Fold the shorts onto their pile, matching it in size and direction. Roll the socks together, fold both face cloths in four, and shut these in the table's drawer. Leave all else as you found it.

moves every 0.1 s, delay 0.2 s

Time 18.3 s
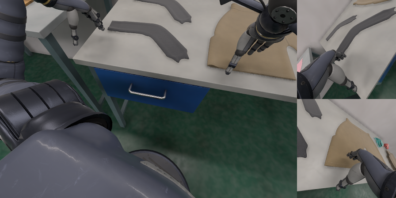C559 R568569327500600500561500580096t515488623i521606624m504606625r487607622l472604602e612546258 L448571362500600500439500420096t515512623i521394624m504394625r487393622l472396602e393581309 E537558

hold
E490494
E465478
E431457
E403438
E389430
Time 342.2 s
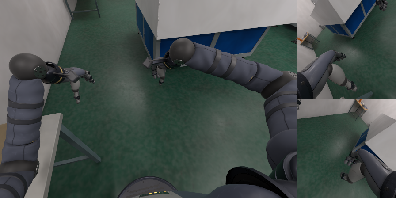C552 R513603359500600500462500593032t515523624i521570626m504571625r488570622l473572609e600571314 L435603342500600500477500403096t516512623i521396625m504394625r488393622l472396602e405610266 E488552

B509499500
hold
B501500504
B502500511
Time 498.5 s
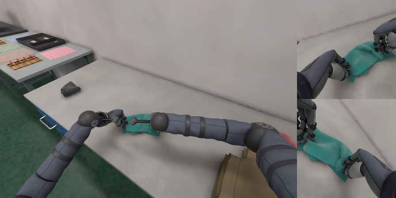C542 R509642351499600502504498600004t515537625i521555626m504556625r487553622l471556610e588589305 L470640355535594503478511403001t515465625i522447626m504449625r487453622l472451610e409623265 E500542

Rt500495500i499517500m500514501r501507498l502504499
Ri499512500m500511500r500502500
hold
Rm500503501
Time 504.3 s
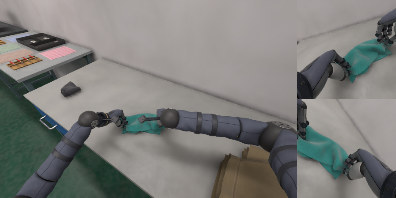C542 R518638354500600506496494600003t516541622i521558625m504559624r488556622l472558609e596585302 L470641355535594503478511403001t515465625i522447626m504449625r487453622l472451610e409624265 E500542

Rt500508497i500494498
Rm500497499
hold
hold
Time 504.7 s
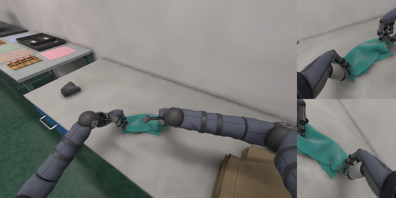C542 R520637354500600505493495600002t516541622i521558625m504558624r488555622l472557609e599584301 L470641355535594503478511403001t515465625i522447626m504449625r487453622l472451610e409624265 E500542

R503500502500499500500 L500500500500499502500
R506500504l501499500 L501500500499498504500
R510499506499498500500r500499500 L502500500499497508500
R512499508499497500500 L502501500499496511500
R511500508499497501500 L502501500499495512500
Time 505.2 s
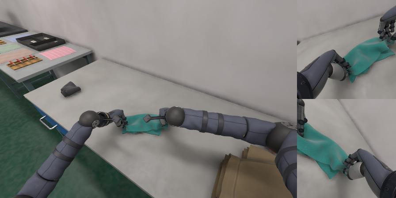C542 R521637355500600505492495600002t516541622i521558625m504558625r488555622l472557609e600584301 L470641355532595503480510403001t515465625i522447626m504449625r487453622l472451610e410624266 E500542

R510501506499498501500e508495497 L502502500499495512500
R508506505e505497498 L502503500499495512500
R507510505 L502504500499496511500
R505510503 L501504500500497508500
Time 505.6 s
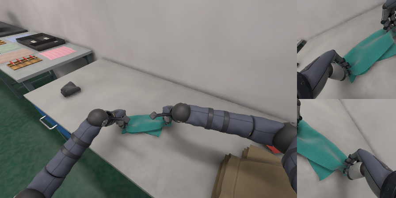C542 R526637358499600503488497599002t516541622i521558625m504558625r488554622l473556609e603582299 L470641355515599503485505401001t515465625i522448626m504449625r487453622l472451610e413623270 E500542

R503508501 L501504500500498506500
L500503500
hold
hold
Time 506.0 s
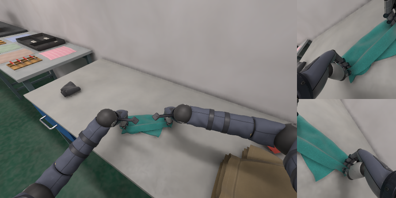C542 R528641359499600503488497599002t517541622i521558625m504558625r488554622l473556609e604583298 L471643355502600503490503401001t515465625i522448626m504449625r487453622l472451610e417623273 E500542

R500501500500500499500t500506498i500495498m500499499r499501500l499501500
Rt499497500i500501499m500504500r499507500l499507501
R500499499t499487502i500508501m500510501r500512500l500509500
R500497498t498484502i500510501m500511501r501509499l500511500
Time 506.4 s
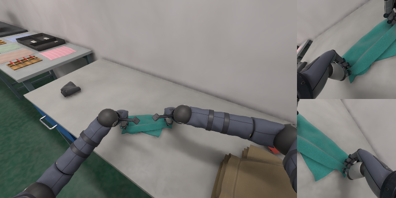C542 R528642359500600503488497599002t517541622i521559625m504558624r487555622l472557609e604583298 L471643356501600503490503401001t515465625i522448626m504449625r487453622l472451610e417623273 E500542

R499495497t499486502i500509501r500509500l501508500
R498494497500499500500t500493501m500503500l500507500
R496490494504497500500t500498500
R493486490508496501500
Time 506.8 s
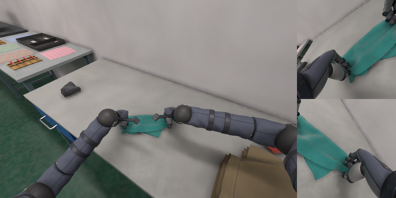C542 R528641358500600503488497599027t515526624i521568625m504569625r488566621l472568609e604583298 L471643356501600503490503401001t515465625i522448626m504449625r487453622l472451610e417623273 E500542

R489486487509495502500 Lt502481494
R487488487508494502500
R491493492505496501500 Lm501505498
R496498498 Lt502481493
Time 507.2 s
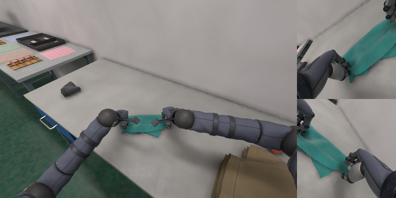C542 R524634354498599514481486597030t515525624i521570625m504569625r487569622l472572609e606583297 L471643356501600503490503401001t515465625i522448626m504449625r487453622l472451610e417623274 E500542

R499500500
hold
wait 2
R500500501
R500500502
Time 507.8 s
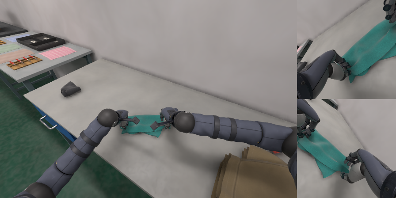C542 R522633353497598517479483596030t515524624i521570625m504569625r487569622l472572609e606583296 L471643356501600503490503401001t515465625i522448626m504449625r487453622l472451610e417623273 E500542

hold
hold
hold
R497501498502500500500t500502500i500499500m500499500r500498500l500497500
R493501495504500501500t500507499i500496500m500498500
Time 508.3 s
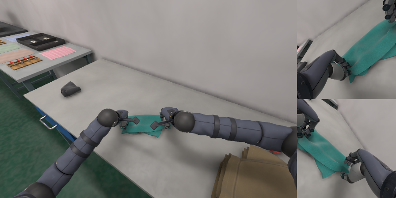C542 R522633353497598517479483596030t515524624i521570625m504569625r487569622l472572609e606583296 L471643356501600503490503401001t515465625i522448626m504449625r487453622l472451610e417623273 E500542

R488502492507500502500t500502500i500499500m500499500
R486502491510500502500t501506499i500496499m500498499r500499500e494511499
R485503490512500502500t500501500i500498500m500499500
R485504491513500503500t500506498i500496499m500498499
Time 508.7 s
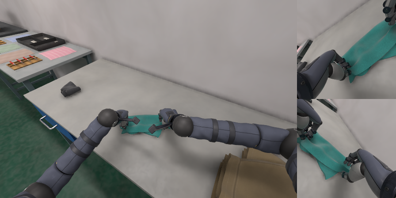C542 R520633352496598521479478595024t515528624i521567625m504568625r487568622l472569609e605586296 L471643356501600503490503401001t515465625i522448626m504449625r487453622l472451610e417623273 E500542

R488506493513500503500t500497501i500501501m500499501
R490508495513500503500
R493512497509500502500i500502500
R496514499504500501500
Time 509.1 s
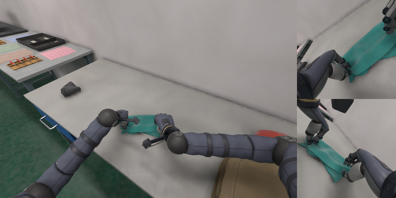C542 R513635348492591541481458589018t515532623i521564625m504566625r487567622l472569609e602593294 L471643356501600503490503401001t515465625i522448626m504449625r487453622l472451610e417623273 E500542

R498513501e497504500
R499509501
R500504501
hold
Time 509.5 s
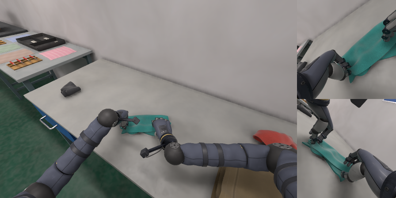C542 R511640348490587549482450585023t515528624i521566625m504566626r487567622l472569609e600598292 L471643356501600503490503401001t515465625i522448626m504449625r487453622l472451610e417623273 E500542

hold
hold
R499502500
R499504500
hold
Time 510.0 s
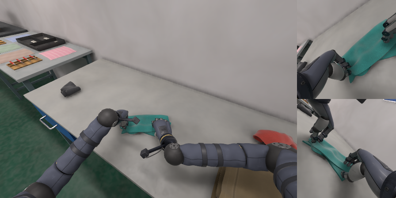C542 R511641348490587549482450585023t515528624i521566625m504566626r487567622l472569609e600598292 L471643356501600503490503401001t515465625i522448626m504449625r487453622l472451610e417623273 E500542

Rt500499500
Rt500498500
R500501501
Rt500497500
R502502502
R504503502t500497501
R507503502
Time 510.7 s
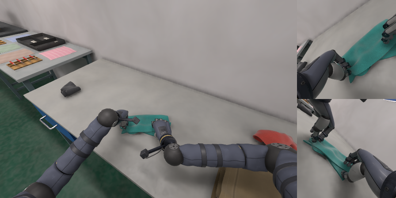C542 R511642348490587549482450585023t515529624i521566625m504566626r487567622l472569609e600599292 L471643356501600503490503401001t515465625i522448626m504449625r487453622l472451610e417623274 E500542

R509502502t499496501
R511502501t498494501
R512502501
R511502501t498493501
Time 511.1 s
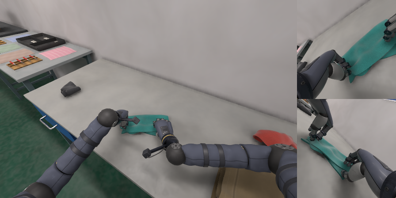C542 R513642348489587549482450585021t516530624i521566625m504566626r487567622l472569609e602598291 L471643356501600503490503401001t515465625i522448626m504449625r487453622l472451610e417623274 E500542

R511502500
R511502500t497493501
R512502501t497493501
R511502501e508494497
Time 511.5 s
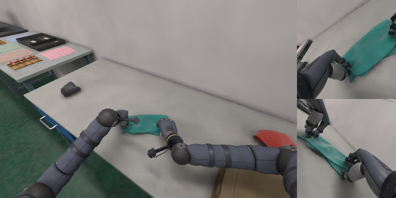C542 R518642348489587549482450585022t516529624i521566625m504566626r487567622l472569609e606597289 L471643356501600503490503401001t515465625i522448626m504449625r487453622l472451610e417623274 E500542

R511503501t498493501
R511503502t498493502
R512503502t498492502
R512503502
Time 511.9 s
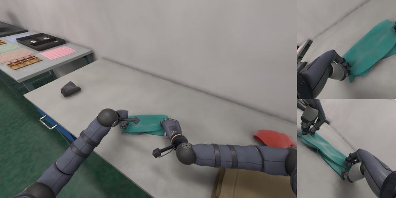C542 R522642349489587549482450585023t515528624i521566625m504566626r487567622l472569609e609595287 L471643356501600503490503401001t515465625i522448626m504449625r487453622l472451610e417623274 E500542

R512503502
R512503502
R511504502t497492501
R509504502
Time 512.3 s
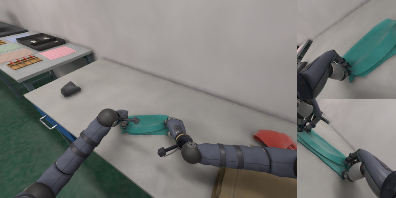C542 R527642350489587549482450585023t515528625i521566625m504566626r487567622l472569609e613593285 L471643356501600503490503401001t515465625i522448626m504449625r487453622l472451610e417623274 E500542

R507503502
Rt497491500
Rt496491500
hold
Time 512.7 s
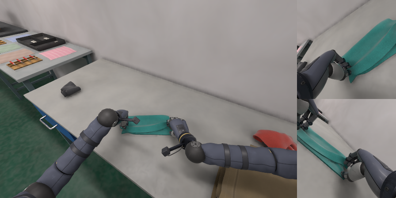C542 R530642350489587549482450585023t516528625i521566625m504566626r487567622l472569609e615592283 L471643356501600503490503401001t515465625i522448626m504449625r487453622l472451610e417623274 E500542

hold
Ri500504500m500503499r501504500l500506500
R502504501i499507501m500504500r501506501l501504500
Rm500506502r501506501l501506500
Ri499507501m500506502r501506501l501506500
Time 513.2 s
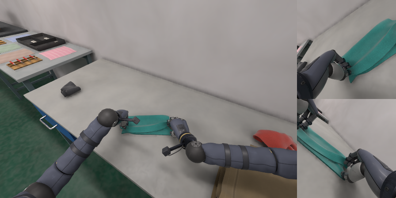C542 R531642350489587549482450585025t515527624i521567625m504567625r487568622l472570609e615591283 L471643356501600503490503401001t515465625i522448626m504449625r487453622l472451610e417623274 E500542

Ri500507501m500507502r500507501l501506500
Ri500507500m500507501r500507501l501506499
Ri500507500m500507501r500507501l501506499
Ri500507500m500507501r500507500l501506499
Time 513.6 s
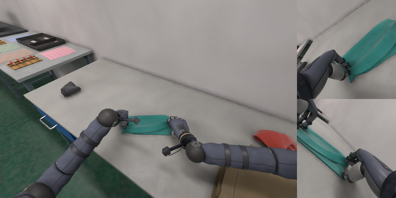C542 R531642350489587549482450585033t515527624i520575626m504573627r489575623l473578610e616592283 L471643356501600503490503401001t515465625i522448626m504449625r487453622l472451610e417623274 E500542

Ri500507500m500507501r500507500l501506499
Ri500505500m500507501r500507500l501506499
Ri500504500m500506500r500507500l500506499
Ri500503500m500505500r500507500l499506498
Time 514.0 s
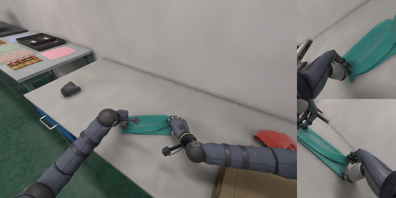C542 R531642350489587549482450585043t515527624i520586626m504583629r488585624l475586608e615592283 L471643356501600503490503401001t515465625i522448626m504449625r487453622l472451610e417623274 E500542

R502503501499500499500i500503500m500505499r500507499l499505498
R501504502495500498500m500505499r499507499l499505498
R500504504491500498500i500502500m500505499r499507499l500502500e496490511
R499504504488500497500i500502500m500505499r499507499
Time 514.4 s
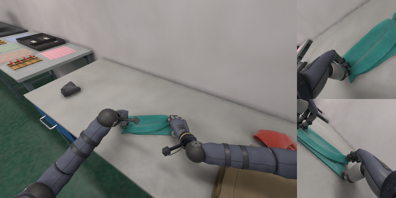C542 R531642350489587548482451585049t515526624i520590626m504591629r488594624l474593606e615591283 L471643356501600503490503401001t515465625i522448626m504449625r487453622l472451610e417623274 E500542

R500505504488500497500m500505499r500506499l500501500
R500505503488500497500i500502500m500505499r500505499l499504499
R501506503488500497500m500505499r500504499
R501506503488500497500i500502500m500505499l499504498
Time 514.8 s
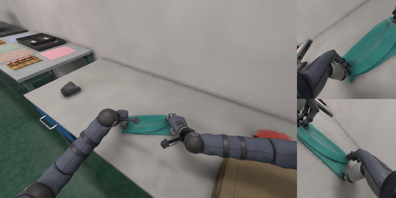C542 R530642351492593536480463591053t514526624i520592627m504596628r487602623l474596606e614586288 L471643356501600503490503401001t515465625i522448626m504449625r487453622l472451610e417623274 E500542

R501506502489500497500i500502500m500505499l499504498
R501505501493500498500i500502500m500505499
Ri500502500
Ri500502500l500501499
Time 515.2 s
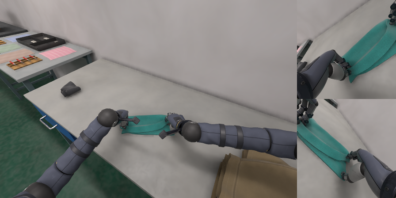C542 R530643352496598518479482596058t514526624i521596626m504603626r487607622l472602604e612582292 L471643356501600503490503401001t515465625i522448626m504449625r487453622l472451610e417623274 E500542

Ri500503499
Ri500504499
R501504500498501499500
R500505500495501499500i500501500l499502499
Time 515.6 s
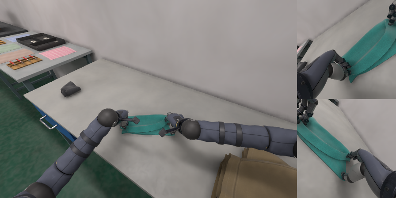C542 R530643352497599516479484596062t514526624i521598626m504606626r487607621l472603603e611582293 L471643356501600503490503401001t515465625i522448626m504449625r487453622l472451610e417623274 E500542

R499506501493500498500i500501500
R500505501494500498500i500502500
Ri500503499l500503498
R501505499499500500500i500503499
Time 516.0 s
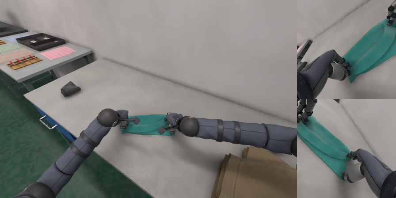C542 R530643352498599510479489597064t513525624i521602625m504607626r487607621l472602604e610581295 L471643356501600503490503401001t515465625i522448626m504449625r487453622l472451610e417623274 E500542

hold
hold
R500505500i501503499m500495501r500497500l499495503 L499502500
R501505500i501498501m500493501r499493502l498495503
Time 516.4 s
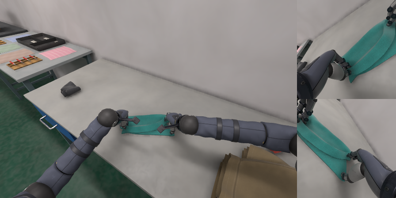C542 R529643352498600509479491597066t513524624i521604625m503608625r487607621l473602604e610581295 L471643356501600503490503401001t515465625i522448626m504449625r487453622l472451610e417623274 E500542

hold
Ri501497501m500493501r499493501l498498501
Rm500493501r500493501
Rm500493501r500493501
